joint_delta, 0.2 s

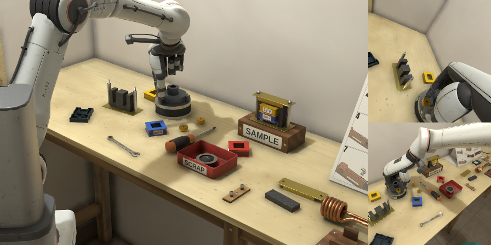R joints 39 24 88 22 51 -77, 639 -337 87, 1 -1 -100, 100 6 0, 12, tips 21 43 176, 22 89 178, 10 63 89, -14 60 80, -31 60 72. Torso joints 371. Base. Camera -1066 -262 799, 90 -8 -43, -8 -100 1

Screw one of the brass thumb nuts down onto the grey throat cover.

R521567398479680278505t500497500i500504500m500500501r500500501l501499501 B500500500
